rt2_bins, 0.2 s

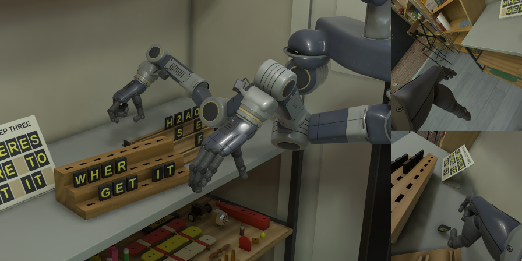R 454 -640 118, 7 9 -99, 100 4 8, 30, tips 16 16 107, 16 78 108, 6 44 74, -10 40 66, -21 39 59. L 505 114 261, 0 0 -100, -100 0 0, 96, tips 15 12 123, 21 -106 124, 4 -106 125, -13 -107 122, -28 -104 102. Base. Camera 1078 1220 843, -40 -85 -36, -91 42 2

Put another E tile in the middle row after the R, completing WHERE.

0 126 128 127 118 128 147 174 128 128 128 128 128 128 128 128 128 128 128 128 128 128 128 128 128 128 128 128 128 0 128 128 128 128 128 128 128 128 128 128 128 128 128 128 128 128 128 128
